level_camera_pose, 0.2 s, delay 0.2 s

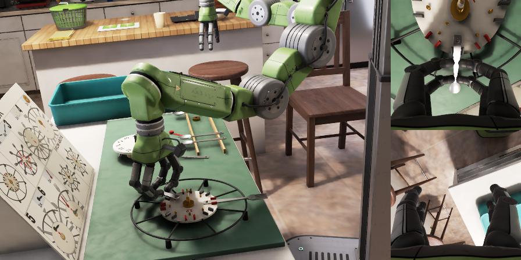R 29 378 1897, 0 100 0, -23 0 -97, 126, tips 18 -74 147, 18 74 147, -18 74 147, -18 -74 147. L -124 509 916, 0 100 0, -64 0 -77, 6, tips 18 11 130, 18 -10 130, -18 -9 131, -18 8 131. Base. Camera 1362, -3 37 93, 100 8 0
R507594724500600500477500403126t500500500i500500500m500500500r500500500 L469627479500600500436500423006t500500500i500500500m500500500r500500500 B500500500

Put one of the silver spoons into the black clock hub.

L469625479500600500436500423000t500492495i500513492m500512493r500487492
